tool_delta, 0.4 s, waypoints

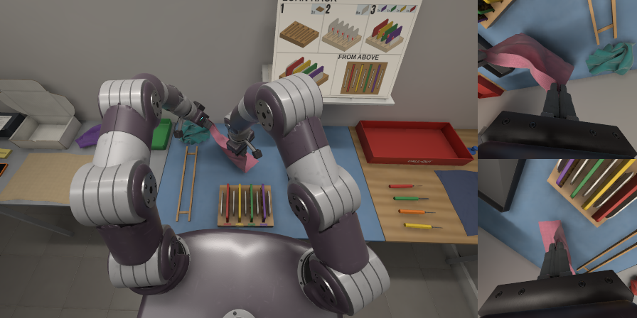R 13 671 464, 7 98 19, -65 19 -74, 2. L -127 638 573, 37 88 31, -78 11 62, 6. Base. Head 5 57. Camera 1676, 0 84 54, 100 0 0

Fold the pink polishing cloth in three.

R510480464504496470498 L513478459495502472496 B500500500 E501500
